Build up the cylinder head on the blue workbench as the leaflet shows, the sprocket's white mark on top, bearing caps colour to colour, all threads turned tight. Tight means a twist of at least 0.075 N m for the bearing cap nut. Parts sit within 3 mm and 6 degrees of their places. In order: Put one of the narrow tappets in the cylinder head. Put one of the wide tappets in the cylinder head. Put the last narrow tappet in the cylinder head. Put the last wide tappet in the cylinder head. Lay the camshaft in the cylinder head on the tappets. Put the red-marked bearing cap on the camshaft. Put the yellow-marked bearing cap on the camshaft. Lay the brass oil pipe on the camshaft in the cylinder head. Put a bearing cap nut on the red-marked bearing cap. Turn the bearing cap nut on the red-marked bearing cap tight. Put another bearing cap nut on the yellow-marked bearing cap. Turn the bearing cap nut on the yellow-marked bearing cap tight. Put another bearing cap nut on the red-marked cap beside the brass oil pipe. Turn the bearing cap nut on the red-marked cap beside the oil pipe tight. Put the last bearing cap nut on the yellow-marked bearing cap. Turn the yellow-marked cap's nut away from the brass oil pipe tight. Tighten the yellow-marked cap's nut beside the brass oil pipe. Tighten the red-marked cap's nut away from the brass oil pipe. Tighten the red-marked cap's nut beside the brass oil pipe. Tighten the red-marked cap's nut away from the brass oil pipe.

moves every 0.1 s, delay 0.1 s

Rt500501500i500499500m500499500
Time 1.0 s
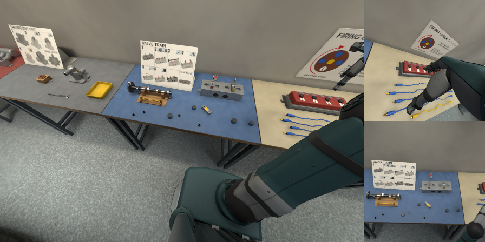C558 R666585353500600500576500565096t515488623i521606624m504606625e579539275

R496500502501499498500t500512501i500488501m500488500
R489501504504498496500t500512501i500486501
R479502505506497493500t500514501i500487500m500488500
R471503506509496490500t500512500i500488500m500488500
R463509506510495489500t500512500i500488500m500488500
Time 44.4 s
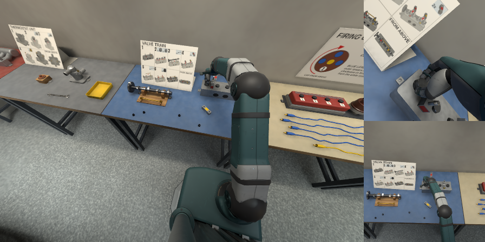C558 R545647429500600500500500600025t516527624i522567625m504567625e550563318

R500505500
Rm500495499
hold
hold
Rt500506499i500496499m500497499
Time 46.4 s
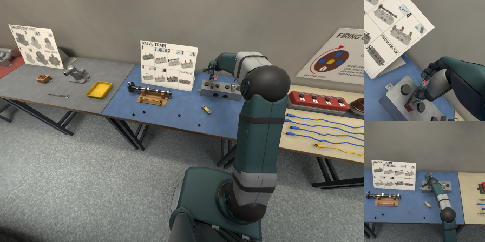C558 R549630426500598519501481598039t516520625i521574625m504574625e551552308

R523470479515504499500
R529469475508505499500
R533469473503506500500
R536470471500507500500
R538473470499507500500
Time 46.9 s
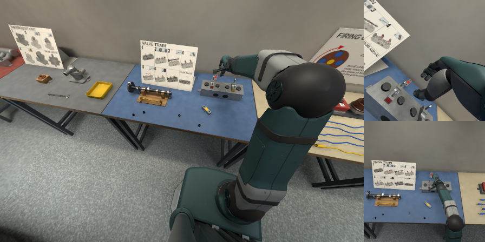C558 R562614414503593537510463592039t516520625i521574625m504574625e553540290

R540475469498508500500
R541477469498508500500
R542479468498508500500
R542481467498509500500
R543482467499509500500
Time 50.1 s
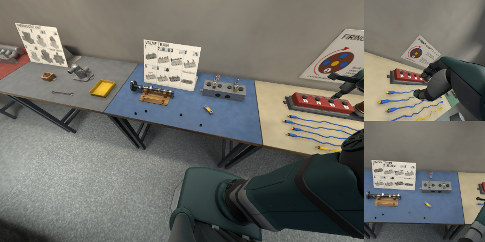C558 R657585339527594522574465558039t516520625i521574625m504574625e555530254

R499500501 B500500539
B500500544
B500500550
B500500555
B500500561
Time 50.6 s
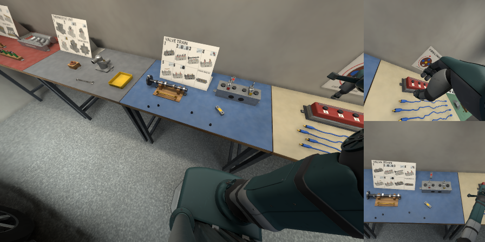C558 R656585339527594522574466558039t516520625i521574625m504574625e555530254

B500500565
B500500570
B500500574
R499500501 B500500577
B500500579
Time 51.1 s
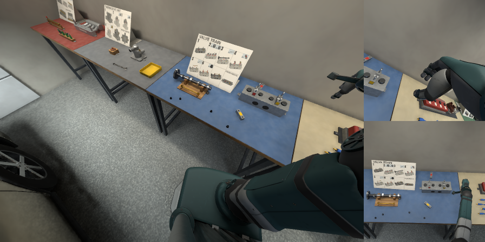C558 R656585339527594522574466558039t516520625i521574625m504574625e555530254

B500500582
B500500585
B500500586
B500500587
B500500587
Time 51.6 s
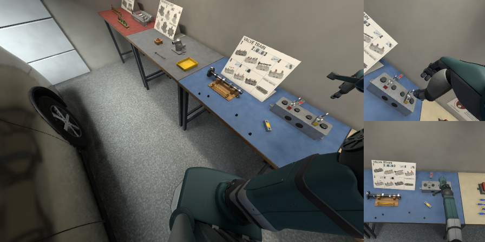C558 R656585339527594522574466558039t516520625i521574625m504574625e555530254

B500500588
B500500587
B500500586
B500500584
B500500582
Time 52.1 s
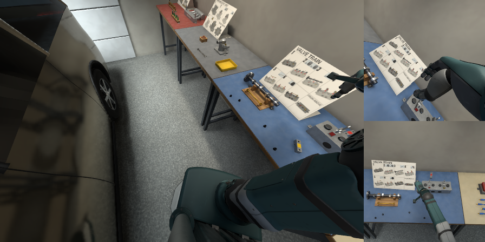C558 R656585339527594522574466558039t516520625i521574625m504574625e555530254

B500500579
B500500576
B500500572
R500500500 B500500568
B500500564
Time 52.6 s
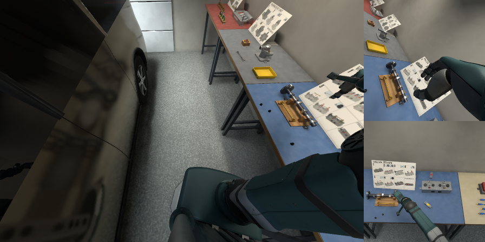C558 R656585339527594522574466558039t516520625i521574625m504574625e555530254

B500500559
R500500500 B500500553
B500500548
B500500542
R500500500 B500500536
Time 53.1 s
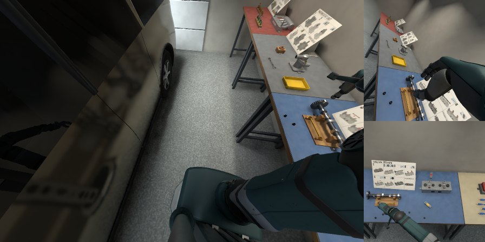C558 R656585339527594522574466558039t516520625i521574625m504574625e555530254

B500500530
B500500523
R501500500 B500500516
R501500499 B500500510
B501500504
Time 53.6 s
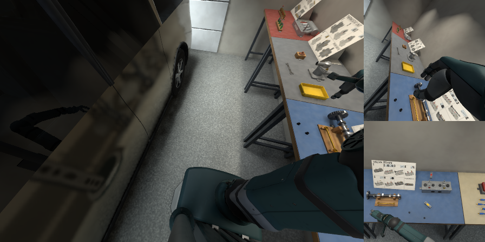C558 R656585339527594522574465558039t516520625i521574625m504574625e555530254

B505500500
B513500499
B522500499
B530500500
B538500500
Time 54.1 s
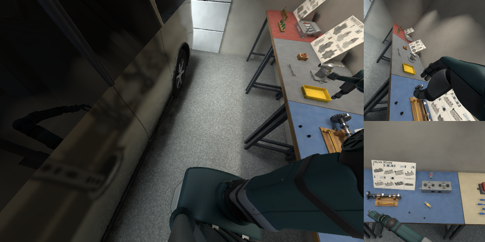C558 R657585339527594522574465558039t516520625i521574625m504574625e555530254

B545500500
B552500500
B557500500
B562500500
B566500500
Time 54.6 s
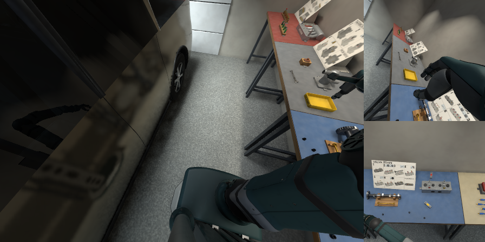C558 R657585339527594522574465558039t516520625i521574625m504574625e555530254

B570500500
B572500500
B573500500
B573500500
B572500500
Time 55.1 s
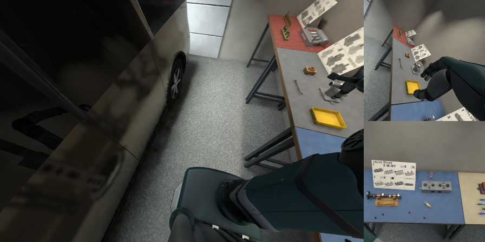C558 R657585339527594522574465558039t516520625i521574625m504574625e555530254

B570500500
B567500500
B563500500
B558500500
B552500500
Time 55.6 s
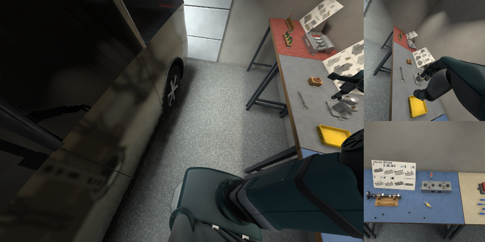C558 R657586339527594521574466558039t516520625i521574625m504574625e555530254

B546500500
B539500500
B531500500
B523500500
B515500500
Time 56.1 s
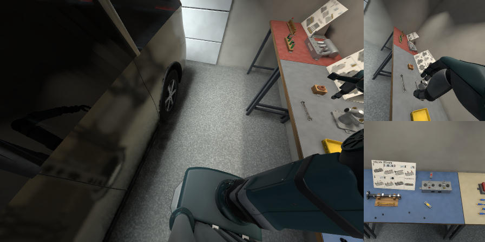C558 R657586339527594521574466558039t516520625i521574625m504574625e555530254

B507500500
hold
hold
hold
hold
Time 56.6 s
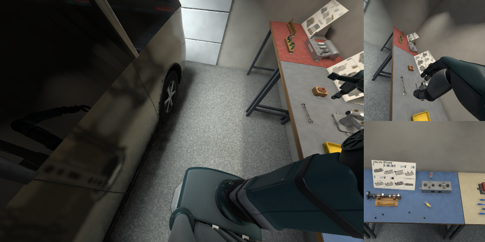C558 R657585339527594522574465558039t516520625i521574625m504574625e555530254

hold
hold
Rt500499500i500501501m500499500
Rt500493501i499509502m500492497
Rt500482501i497520501m500475479
Rt500476500i495525499m501473463
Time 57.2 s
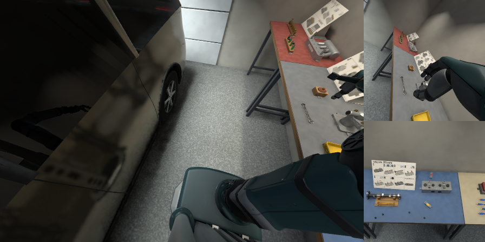C558 R657585339527594521574466558041t515518625i521576626m504572625e555530254

Rt500477498i495522497m503481458
Rt500484497m501493475
Rm500499486
Rm500500494
hold
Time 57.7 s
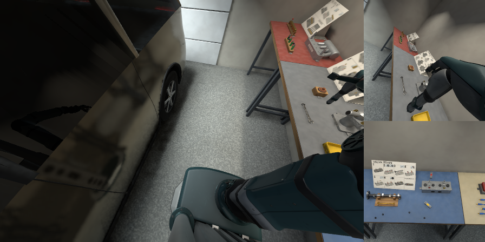C558 R657585339527594522574465558069t515489623i515604624m506543578e555530254

R501500496500501500500t500514501i500490501
R505500486499503501500t500517502i500487501
R510501474499505501500t500515501i500487500
R514503463499508501500t500512500i500490500
R517505456500510501500t500511500i500489500
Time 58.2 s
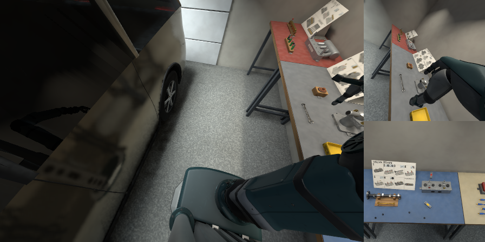C558 R658586333527594520576467555049t515503625i515591626m506544574e554530253

R518507451500511501500t500502500i500497500
R520509448499512500500t500506500i500494500m500500498
R520511447499512500500t500503500i500495500m500500499
R520513447499512500500i500495500m500500501
R520514447499512500500t500503500m500500501
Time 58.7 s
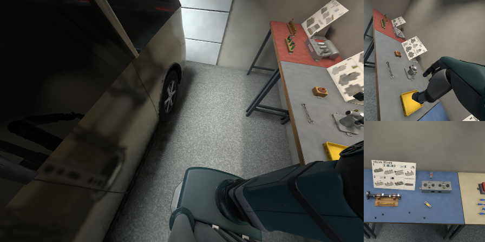C558 R668590309529595514586468539033t515514625i515580626m506544573e551530250

R519516447499512500500t500505499i500494499
R519517447499512500500t500501500i500499500
R519518447499512500500i500501500
R520519448499512499500t500499500
R519520448499511499500
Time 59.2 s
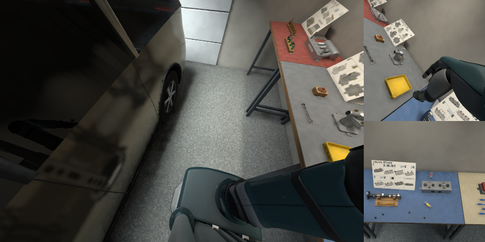C558 R677598283531595508593468520028t515516624i515576625m506544574e554530251

R518522448499511499500
R518523448500511499500
R518523449500511500500
R518524449499510500500
R518525450499510499500
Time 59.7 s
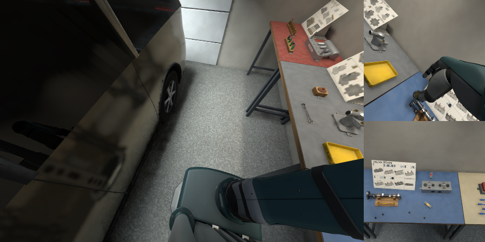C558 R687609257532595501595468502029t515517624i515577625m506544574e563531250

R518526450499510499500
R517526451499509499500
R517527451499509499500
R516528452500509499500
R516528454500508502500
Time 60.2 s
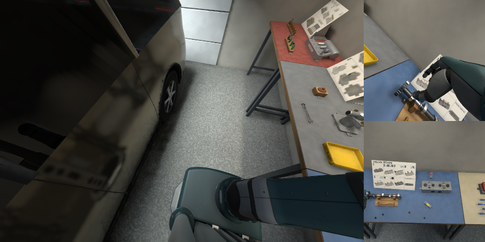C558 R696623233533594495593467486029t515517624i515577625m506544574e578535246

R516527458501507509500
R515525463503506514500
R513521469504505516500
R510519473504504515500
R509520476503503513500
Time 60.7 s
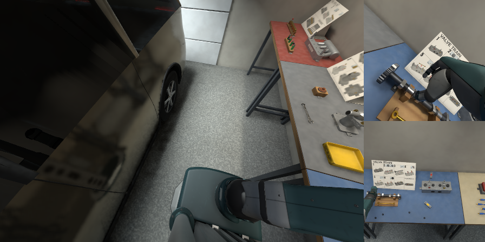C558 R704636213515599496595484474029t515517624i515577625m506544574e594543238

R508521480502502510500
R505519487501502506500
R502515493
R500508498
hold
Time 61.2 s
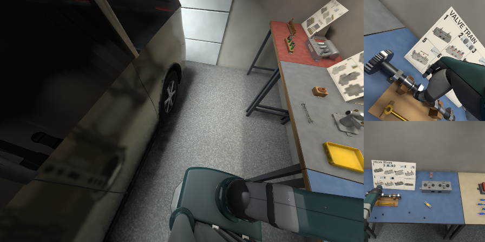C558 R706646205500600500595500470029t515517624i515577625m506544574e604551233

R500500500500500500500
hold
hold
R499504500
R498510500
R499514500
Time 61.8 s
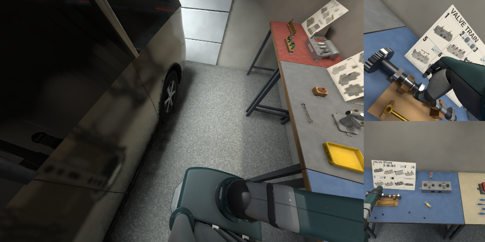C558 R706648205500600500595500470029t515517624i515577625m506544574e604552233

R500516500
R500516501
R500514501
R500510500
R500507500
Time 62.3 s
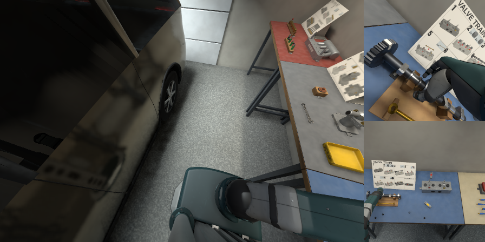C558 R706656205500600500595500470029t515517624i515577625m506544574e607554232

hold
R500501500
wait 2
Rt500505500i500495500
hold
Rt500505500i500495500
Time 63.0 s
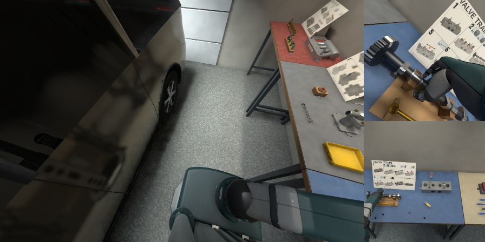C558 R706657205500600500595500470026t516519624i515575625m506544574e608555232

Rt500504500i500495500
Rt500504500i500495500
Ri500495500
Rt500504500i500495500
Rt500504500i500495500
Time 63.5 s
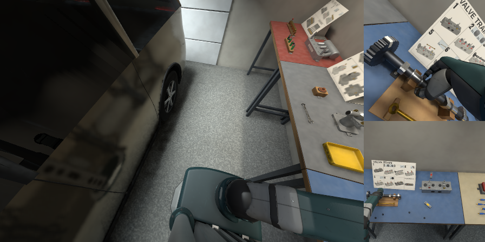C558 R706657205500600500595500470016t516524624i516568625m506544574e608555232

Rt500504500i500495500
Rt499504500i500495500
Rt499504500i499500500
Rt500505500
Rt501510497i502486496m500500499
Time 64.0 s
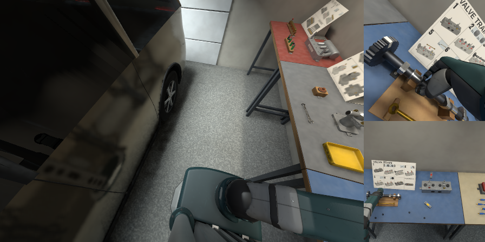C558 R706657205500600500595500470010t515529625i515565626m506544574e608555232

Rt502521492i504474490m500500497
Rt503530487i506466484
Ri506468485m500500497
Rm500500497
Rm500500497
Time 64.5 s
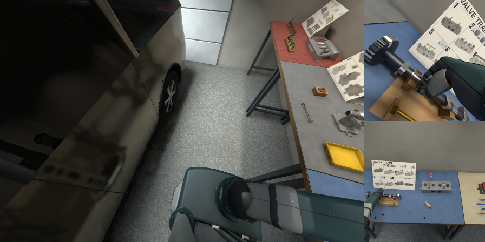C558 R706658205500600500595500470006t516531624i516562625m506544571e608555232

Rm500500497
hold
Rm500500497
hold
R500500501m500500497
hold
R500501501
R500502500m500501498
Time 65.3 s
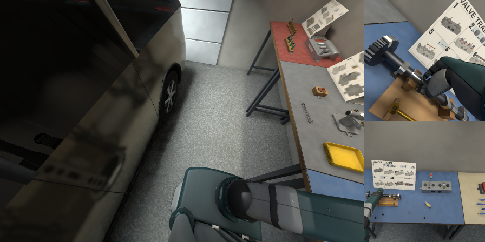C558 R706658205500600500595500470006t516531624i516562625m506544564e608555232

hold
hold
R499501501
hold
hold
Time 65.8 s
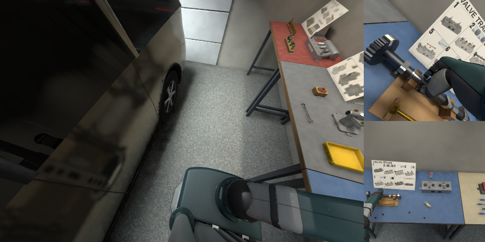C558 R706659205500600500595500470005t516533623i516561625m506545563e608556231

hold
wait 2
R500496501
R500493501
R500490501
R500485500
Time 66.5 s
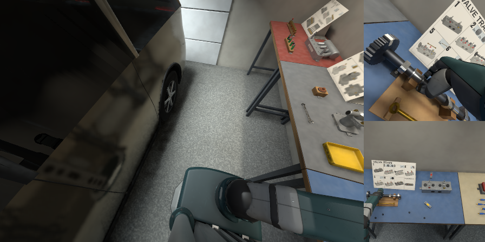C558 R706659205499600500595501470005t516533623i516560625m506545562e608556232

R500480500
R500478500
R500478501
R500471501
R501468501
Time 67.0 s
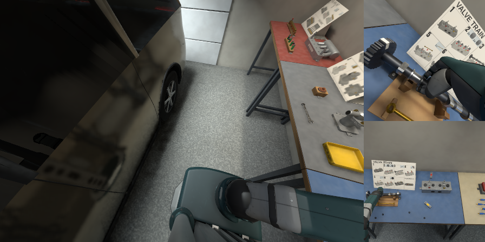C558 R706653204499600500595500470005t515532624i516560625m506545562e605553232

R502469501
R506472499
R510472498
R512470497
R514470497
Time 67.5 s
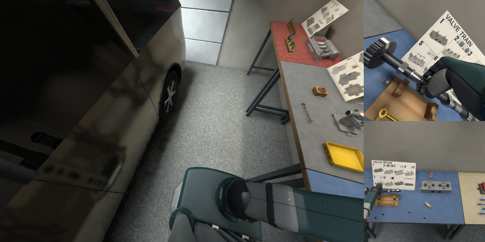C558 R708640204500600500595500470005t515532624i517560625m506545562e603551233

R515471496
R516473496
R516474496
R516475496
R516477496
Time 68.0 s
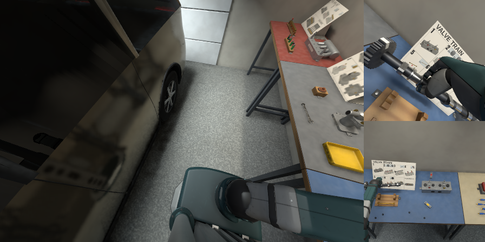C558 R717628201499600500595501470005t515532624i517560625m506545562e606554232

R516479496
R515480497
R515482497
R514483497
R514485497
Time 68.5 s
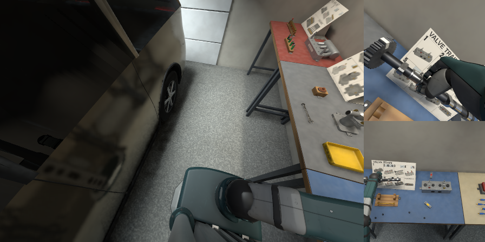C558 R725621199499600500595501470005t515532624i517560625m506545562e612561230

R513486497
R512488497
R511489497
R509490498
R508491499
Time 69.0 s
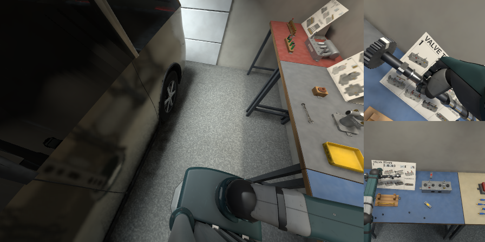C558 R733617196499600500595501470005t515532624i517560625m506545562e619572228

R506492499
R503493500
hold
R498492502
hold
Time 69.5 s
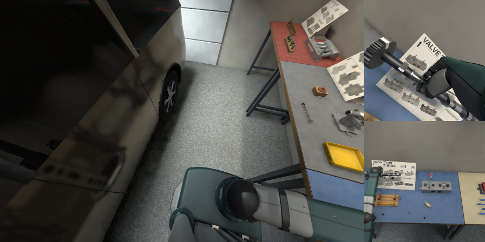C558 R736617195499600500595501470005t515532624i517560625m506545562e624581227

hold
hold
B496500500
B488500500
B478500500
